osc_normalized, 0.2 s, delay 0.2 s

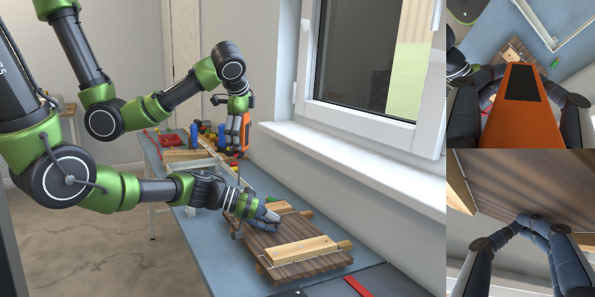R 603 33 58, 73 21 -65, -55 74 -38, 0, tips 0 -6 145, 12 3 144, -12 5 146. L 535 164 250, 0 1 -100, 60 80 1, 35, tips 0 27 144, 12 -26 146, -12 -26 146. Base. Camera 344 -666 511, 16 94 -31, 99 -17 0

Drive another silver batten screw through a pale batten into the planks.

[0.000, 0.000, 0.000, 0.000, 0.000, 0.000, 1.00, 0.000, 0.000, 0.000, 0.000, 0.000, 0.000, 0.000, 0.000, 0.000, -0.003, -0.034, -0.060, -0.002, 0.007, -0.006, 0.68, 0.000, 0.000, 0.000, 0.000, 0.000, 0.000, 0.000, 0.000, 0.000, 0.000, 0.000, 0.000]
